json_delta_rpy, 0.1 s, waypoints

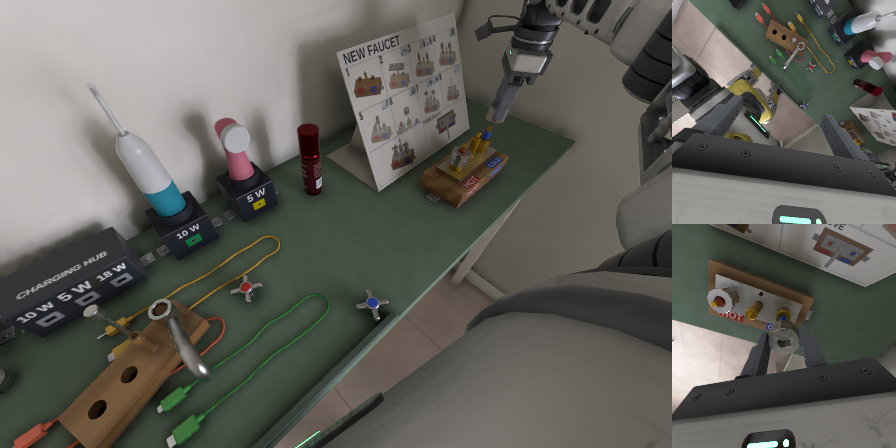R 426 -641 164, -1 1 -100, 68 -73 -1, 39. L 260 70 528, 0 0 -100, 68 -73 0, 110. Base. Head -30 50. Camera 106 -39 466, 55 -32 -77, -51 -86 0

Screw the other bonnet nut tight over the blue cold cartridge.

{"right": {"position": {"x": 0.4, "y": 0.9, "z": -3.0}, "rotation": {"roll": -0.2, "pitch": -0.4, "yaw": 0.5}, "grip": 0.26}, "left": {"position": {"x": -0.2, "y": 0.2, "z": 0.0}, "rotation": {"roll": -0.2, "pitch": 0.4, "yaw": -0.3}}, "base": {"forward": -0.1, "left": 0.0, "turn_left": 0.0}, "head": {"pan": -0.4, "tilt": -0.4}}
